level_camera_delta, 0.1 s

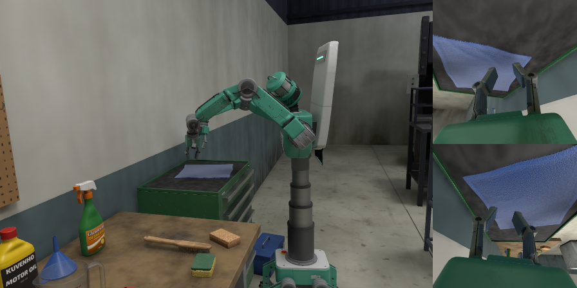R -123 398 2177, -17 94 -29, 82 -3 -57, 32. L -153 397 1850, -9 94 32, -94 3 -35, 32. Base. Camera 594, -1 17 98, 100 5 0

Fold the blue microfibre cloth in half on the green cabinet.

R464523524498488504498 L460524539503511504498 B500500500
